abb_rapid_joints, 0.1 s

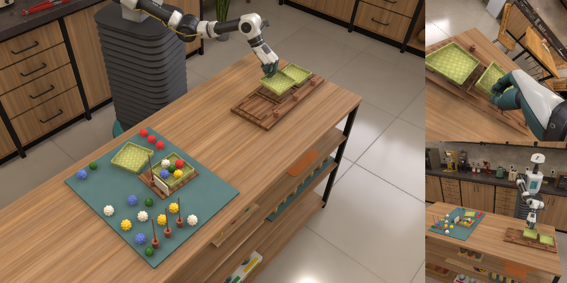R joints 63 -13 54 -21 -76 20, 726 -128 87, 0 0 -100, 97 -22 0, 0, tips 15 40 125, 24 55 125, 6 53 125, -10 43 56, -22 42 51. Torso joints 256. Base. Camera 1173 -1496 1095, -33 63 -71, 89 46 0
MoveAbsJ [62.8,-13.5,54.3,-21.2,-76.1,20.3], vmax, fine, tool0;
g_MoveTo 0.0;
Set_thumb [15.5,40.5,124.6];
Set_index [23.8,54.7,125.1];
Set_middle [6.2,53.1,125.4];
Set_ring [-10.0,43.5,55.6];
Set_little [-22.1,42.2,50.9];
Set_torso [255.7];
Set_base [0.0,0.0,0.0];

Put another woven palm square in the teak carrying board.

MoveAbsJ [62.1,-13.4,53.7,-21.3,-74.9,21.1], vmax, fine, tool0;
g_MoveTo 0.1;
Set_thumb [15.6,51.8,120.6];
Set_index [22.0,48.0,123.5];
Set_middle [5.5,45.4,121.5];
Set_ring [-10.2,43.7,55.4];
Set_little [-21.7,42.3,51.0];
Set_base [0.0,-0.1,0.0];
